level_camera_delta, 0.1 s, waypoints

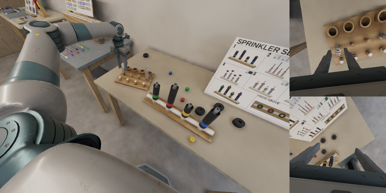R 566 150 240, 0 100 0, 9 0 -100, 128. L -167 485 694, 0 100 0, 88 0 -48, 46. Base. Camera 569, 0 77 64, 100 0 0

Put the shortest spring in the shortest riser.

R500500500500499501500 L500500500501500500454 B500500501
